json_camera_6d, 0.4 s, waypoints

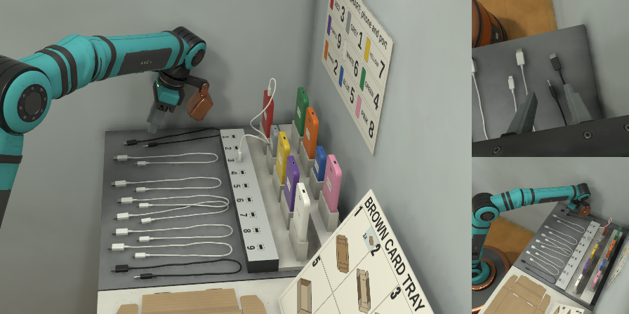R -215 -87 1736, -41 79 46, -17 -56 81, 42. Base. Camera 976, 3 -83 -56
{"arm": {"position": [-0.215, -0.087, 1.736], "rotation": [-0.898, -0.253, -0.361, -0.170, -0.557, 0.813], "gripper": 0.042}, "base": [0.000, 0.000, 0.000]}

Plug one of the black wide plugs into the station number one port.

{"arm": {"position": [-0.244, -0.067, 1.749], "rotation": [-0.836, -0.353, -0.420, -0.174, -0.555, 0.813], "gripper": 0.042}, "base": [0.000, 0.000, 0.000]}
